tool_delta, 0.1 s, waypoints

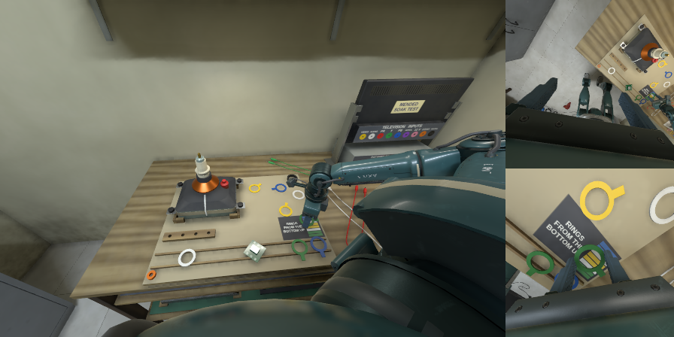R 199 529 370, 0 100 1, 39 -1 92, 50. L -416 16 199, 0 100 0, 82 0 57, 110. Base. Head -34 39. Camera 581, 0 62 78, 100 0 0

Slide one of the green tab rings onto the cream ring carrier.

R557494446500500526499 L500500500 B500500500 E504500
